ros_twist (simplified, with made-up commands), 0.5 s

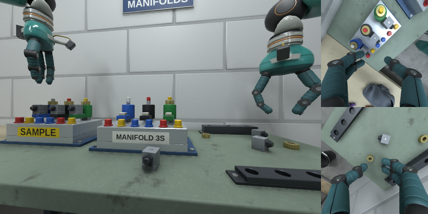R 486 -271 102, 1 2 -100, 65 76 2, 32, tips 0 -25 145, 12 24 147, -12 24 146. L 462 397 194, 1 0 -100, -77 -63 -1, 45, tips 0 31 145, 12 -31 147, -12 -31 146. Base. Head 6 0. Camera 183 9 104, 99 10 0, 10 -99 0

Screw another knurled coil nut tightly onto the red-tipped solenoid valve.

right_twist: {linear: {x: -0.001, y: -0.037, z: -0.113}, angular: {x: 0.00, y: 0.00, z: 0.27}}
right_gripper: {position: 0.032}
right_thumb: {thumb_x: 0.000, thumb_y: 0.000, thumb_z: 0.000}
right_index: {index_x: 0.000, index_y: 0.000, index_z: 0.000}
right_middle: {middle_x: 0.000, middle_y: 0.000, middle_z: 0.000}
left_twist: {linear: {x: 0.000, y: 0.000, z: 0.000}, angular: {x: 0.00, y: 0.00, z: 0.00}}
left_gripper: {position: 0.045}
left_thumb: {thumb_x: 0.000, thumb_y: 0.000, thumb_z: 0.000}
left_index: {index_x: 0.000, index_y: 0.000, index_z: 0.000}
left_middle: {middle_x: 0.000, middle_y: 0.000, middle_z: 0.000}
cmd_vel: {linear: {x: 0.000, y: 0.000}, angular: {z: 0.000}}
head: {pan: 0.00, tilt: 0.00}
